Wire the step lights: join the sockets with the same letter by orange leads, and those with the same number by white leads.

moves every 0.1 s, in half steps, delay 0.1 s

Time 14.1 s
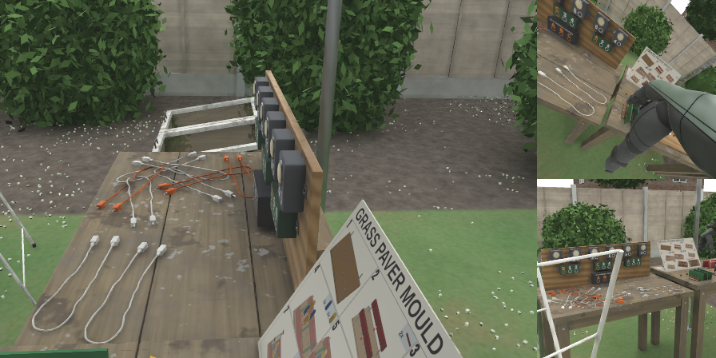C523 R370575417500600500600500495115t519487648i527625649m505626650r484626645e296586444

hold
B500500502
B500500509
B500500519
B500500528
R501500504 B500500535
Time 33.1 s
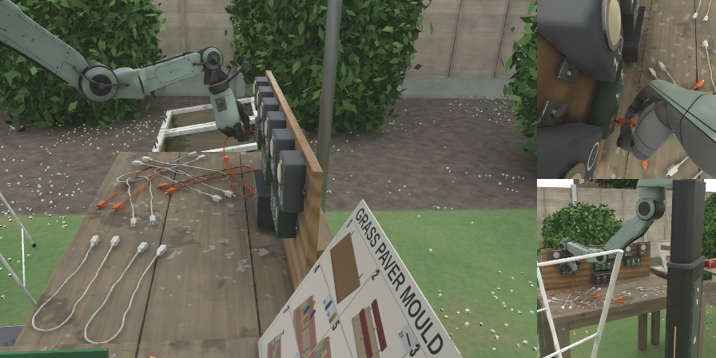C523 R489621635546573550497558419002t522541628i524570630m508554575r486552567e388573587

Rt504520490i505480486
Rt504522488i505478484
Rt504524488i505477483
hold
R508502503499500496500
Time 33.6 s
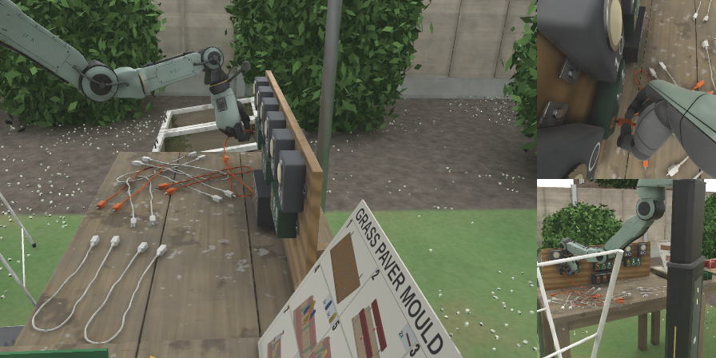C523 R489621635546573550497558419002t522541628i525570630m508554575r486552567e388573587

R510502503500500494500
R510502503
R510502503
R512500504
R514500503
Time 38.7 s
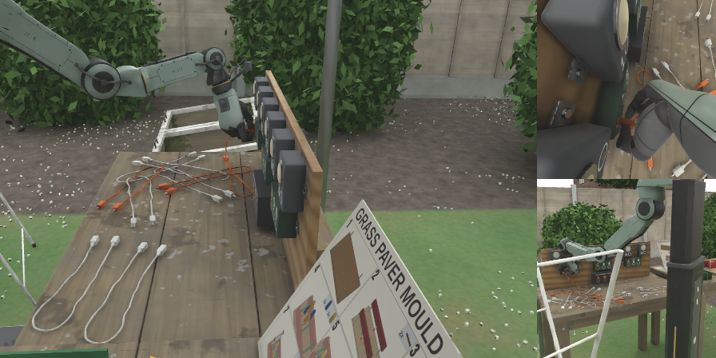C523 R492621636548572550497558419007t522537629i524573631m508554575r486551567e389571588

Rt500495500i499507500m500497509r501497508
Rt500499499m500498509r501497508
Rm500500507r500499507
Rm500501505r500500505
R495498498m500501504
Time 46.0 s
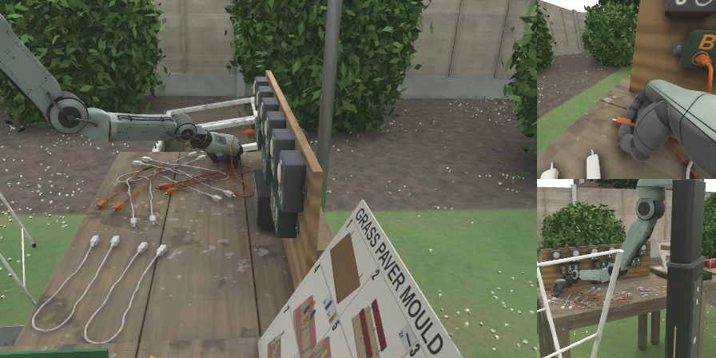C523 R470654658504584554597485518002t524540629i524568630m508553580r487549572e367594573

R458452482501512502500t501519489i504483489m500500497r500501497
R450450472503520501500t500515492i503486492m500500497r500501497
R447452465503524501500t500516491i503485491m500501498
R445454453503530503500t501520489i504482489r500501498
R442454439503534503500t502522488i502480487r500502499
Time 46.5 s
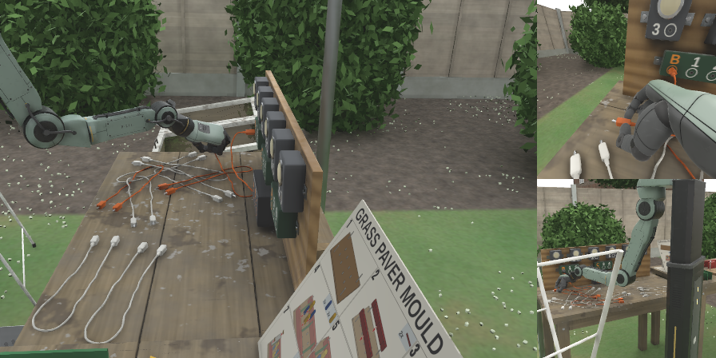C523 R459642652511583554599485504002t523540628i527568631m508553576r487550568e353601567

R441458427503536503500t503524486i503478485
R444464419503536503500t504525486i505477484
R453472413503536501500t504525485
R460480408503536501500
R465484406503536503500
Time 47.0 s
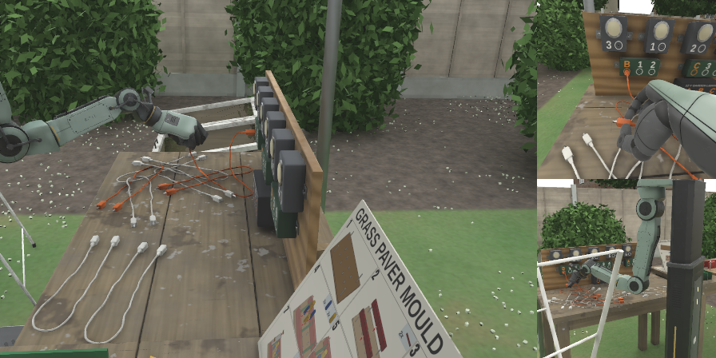C523 R444631629529582550594487467002t522540629i524568631m508554575r487552567e331608552

R470488402503536501500
R477494399503536501500
R484498399503536501500
R490502399503536501500
R496506398502538499500
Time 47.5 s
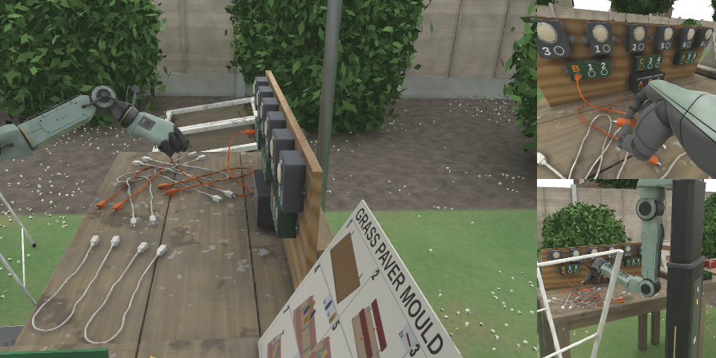C523 R437628602543580541578490438002t522540629i524568631m508554575r487552567e319608543

R505512397502538499500
R514516400502536499500
R524522402502538499500
R532526408502538499500
R546530415502538499500
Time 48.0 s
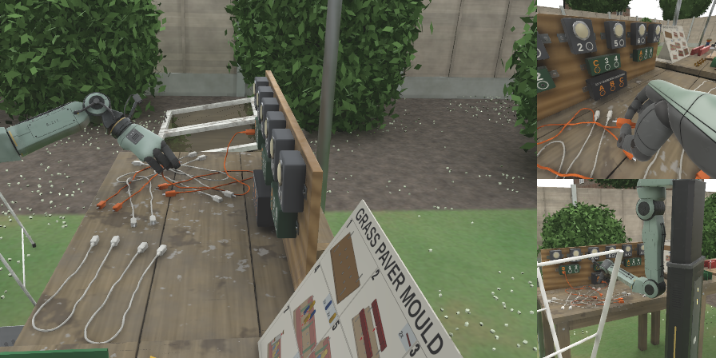C523 R441632574556579527552492415002t522540629i524568631m508554575r487552567e317608543

R556534424503538497500
R567538437501538497500
R578540448501538497500t505525485
R585536464501536497500
R584534480502534499500
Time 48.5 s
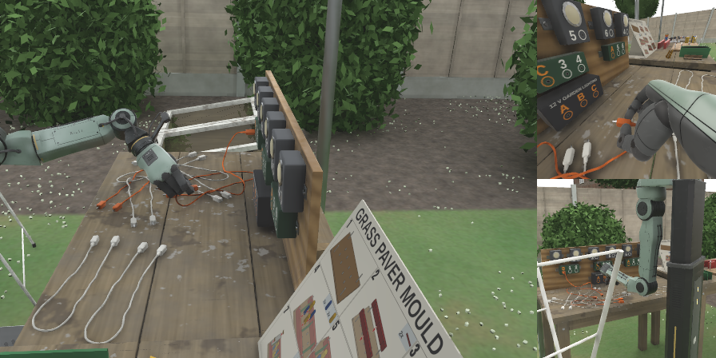C523 R459642556564576509520494402002t522540629i524568631m508554575r487552567e336607550

R582528489502532499500
R578522497501528497500
R572518502499524498500
R560512504500514500500
R548508507
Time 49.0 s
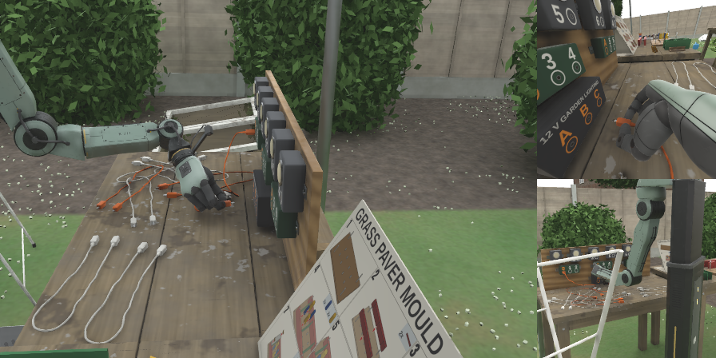C523 R479648553566575494496495400002t523540629i524568631m508554575r487552567e359601559

R525504503
R506500500
Rt504524486i505478485
Rt503520489i504482488m500501499
Rt502516492i503485491m500501498r499501498
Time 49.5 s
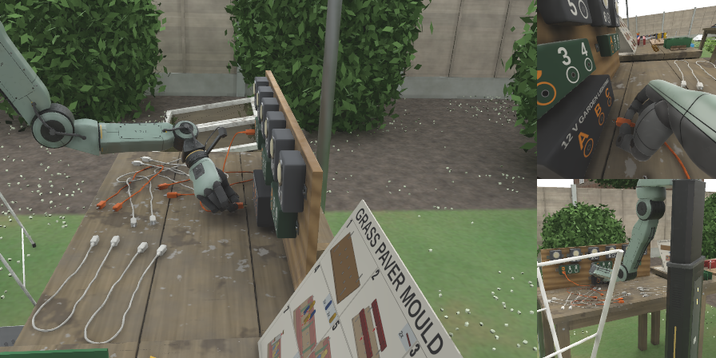C523 R485649554565575493494495400002t524540629i524568631m508554575r487552567e366597561

Rt501512494i502489493r499501499
Rm499500500
Rm500500501r500499501
hold
hold
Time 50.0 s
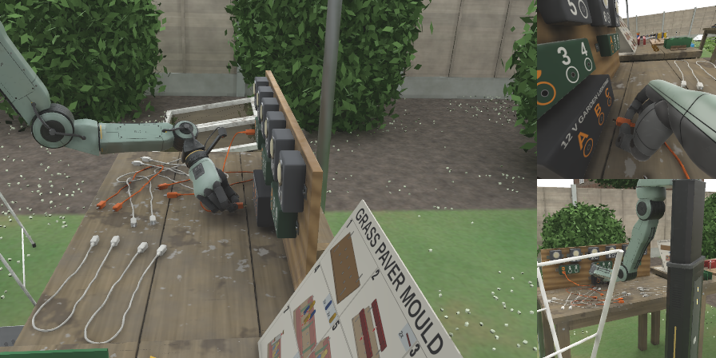C523 R485649554565575493494495400003t524540629i524568631m508555574r486552566e366597561

R512490502500498511500
R521482505499496520500
R523482504497496520500t502513494i503488493m500499501
R516492502498496516500t502512495i502489494
R513494501
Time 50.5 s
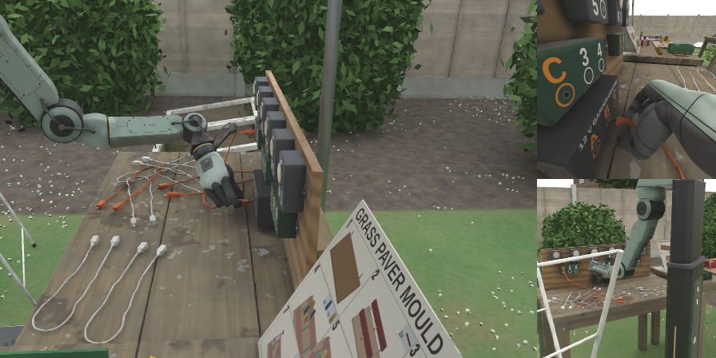C523 R489647554555584493498493400002t524540629i526568631m508554575r486552567e374593562

R509498501
R509498501500500500500t501512494
R509500501
R509500501
R509500501t502515493i503487492
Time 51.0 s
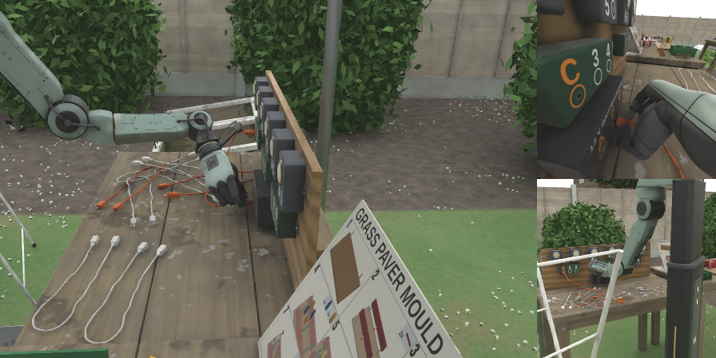C523 R491646554554584493498493400002t524539629i524568631m508554575r486552567e376592563

Rt503517492i504484491
Rt503520490i504482489
Rt504522488i505480487
Rt504524486i505478485
R504500500t504525485i505477484
hold
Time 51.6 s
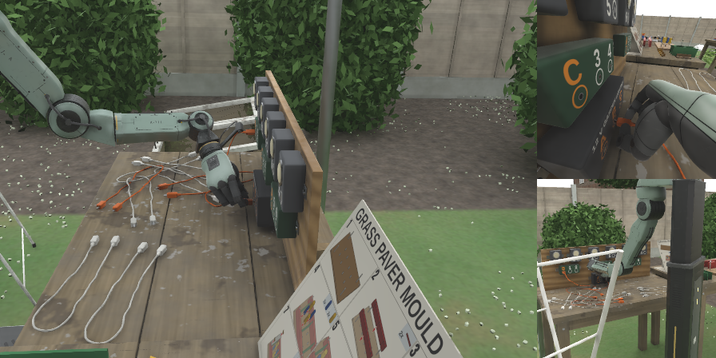C523 R492646555554584494498493400002t523540629i524568631m508554575r486552567e377591563

hold
hold
R504500500499496498500
R506502500500494496500
R508502499
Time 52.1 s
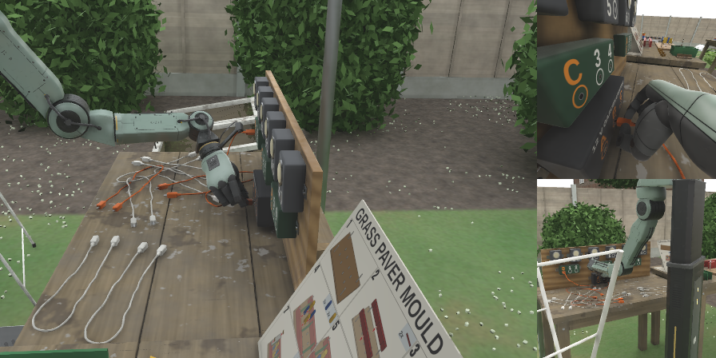C523 R492647554555584494500493400002t524540629i525569631m508554575r486552567e375592562

R511500500
R512500502
R512500502
hold
hold
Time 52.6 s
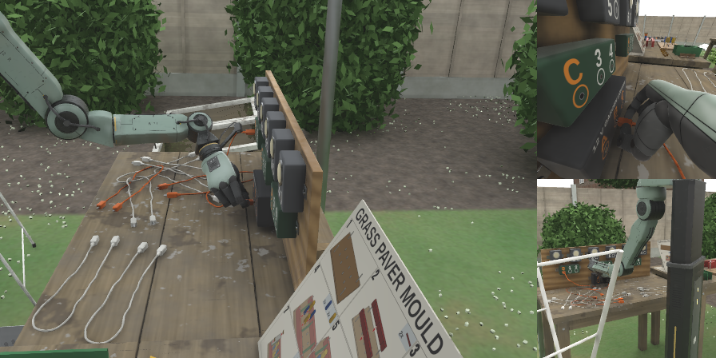C523 R493647555556583495501493400002t523540628i525569631m508554575r486552567e376592562

hold
hold
hold
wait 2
R500500500
R497500499
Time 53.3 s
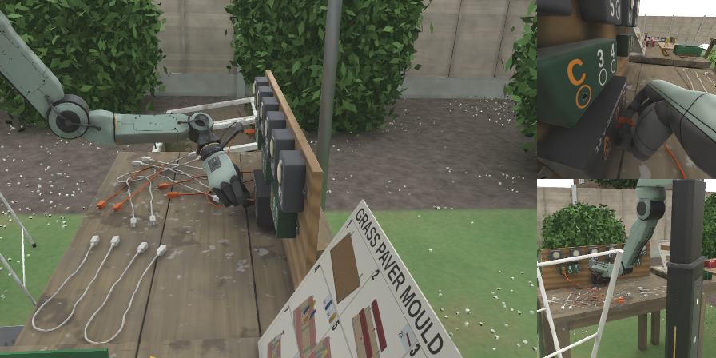C523 R493647555556583495501494400002t523540628i525569631m508554575r486552567e376591563

R496502500t505523487i505478484
R496502500500500500500t504519490i504481487m500501499r500501499
Rt503515493i503485491m500501498
R496500500m500501499
Rt502518491i504483489r500500501
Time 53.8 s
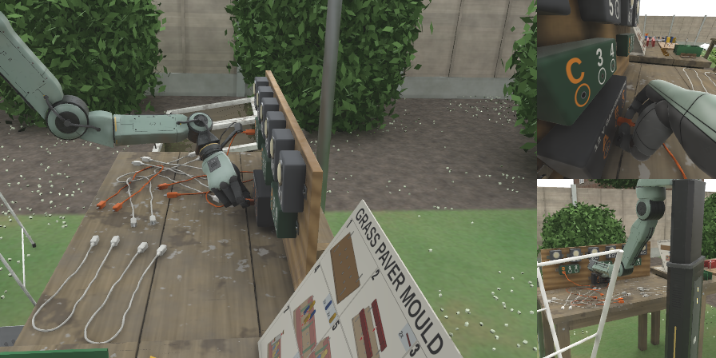C523 R493647555556583495501494400003t525540629i524568631m508555574r486553566e376592562

Rt502520489i504481487m500500501
R497500499t503524486i505478484m500499501
R502500499t503525486i505477484
R506500500t503526486i505475483r500499500
R511500500t503524487i505477485
Rt503526486i505475483
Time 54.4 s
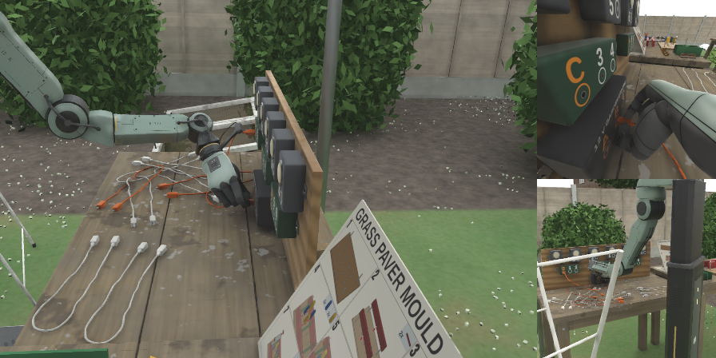C523 R493647555555583495501493400002t525540629i525568631m508554575r486552567e376591563

R507498502t504526485
R503500501
R502500499
hold
hold
R503500501t502514494i503486492
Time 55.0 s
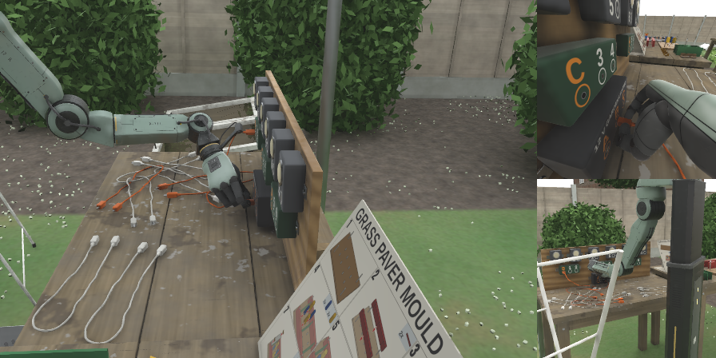C523 R493647555556583495501494400002t524540629i525568631m508554575r486552567e376592562

Rt499500500i500499500
Rt499499500i498500500
Rt500498500i496501500
Ri499501500
Rt501499500i500501500
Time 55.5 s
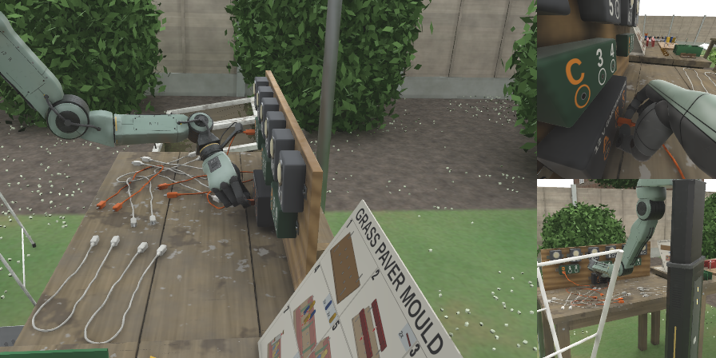C523 R493647555556583495501494400004t523538629i525570632m508554575r486552567e376591563

Rt500495500i499505499m500500501r500500501
Rt499492500i498511498m500499506r500498506
Rt499493501i498512498m500499507
Rt499497500i499506500m500500507r500499506
Rt499501499i500501500m500500507r501499507
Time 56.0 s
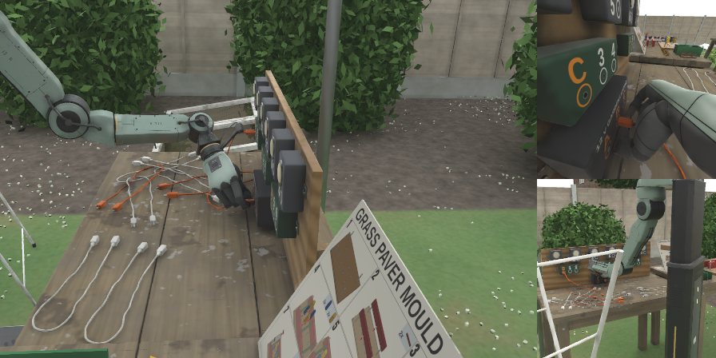C523 R493647555556583495501494400018t523531629i523582630m508553582r486550573e376591563

Rt499502499i500498500m500500507
R493498498r500499505
R482494498i500499500
R471488497501496502500m500500501r500500501
R462484496500492504500
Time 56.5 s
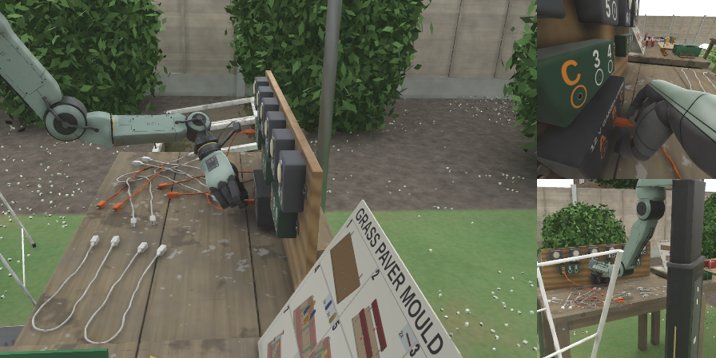C523 R490645555555583496502494400015t523533629i523580630m508553589r486549580e372594561

R464486495497484510500
R475490497498476516500
R484492498497470520500
R487492499495468521500
R485492500493468520500
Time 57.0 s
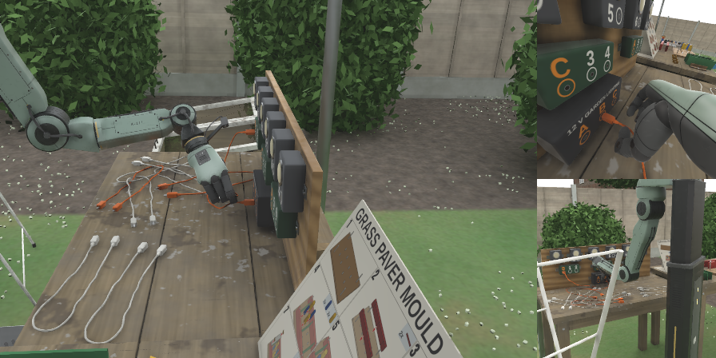C523 R482643554542591505526493404014t522533628i523580630m508553589r487549580e364599557

R485492500492468518500
R487492499492468518500
R487492499490470519500
R486490501490470517500
R486492503490468517500
